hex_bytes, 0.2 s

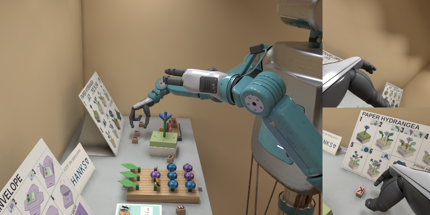R -76 635 1580, -2 89 -45, -100 -1 3, 25, tips 15 19 124, 15 75 126, 6 43 74. L 85 207 861, -10 13 99, 99 -1 10, 96, tips 15 12 123, 21 -106 124, 4 -106 125. Base. Camera 705, 1 32 95, 100 -4 0

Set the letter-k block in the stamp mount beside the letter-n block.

85083F8D580B7F9805BE37FF80E800800800800800800800800800800800800800000800800800800800800800800800800800800
